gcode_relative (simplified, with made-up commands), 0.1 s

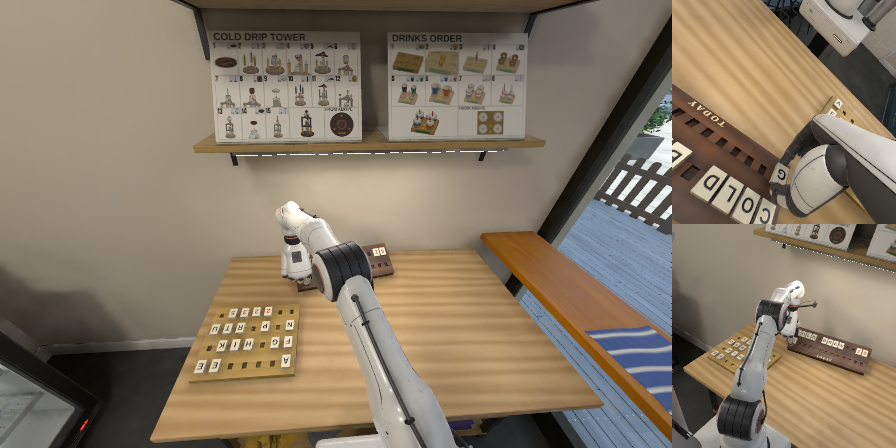R 715 239 80, 40 6 -91, -90 -15 -40, 18, tips 21 40 176, 21 94 178, 10 64 90, -14 61 79, -31 59 72. Base. Camera 31 152 805, 82 -6 -57, -7 -100 0

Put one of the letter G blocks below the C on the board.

G91 G1 X1.1 Y0.2 Z-3.5 A0.0 B0.0 C0.0 S2.6
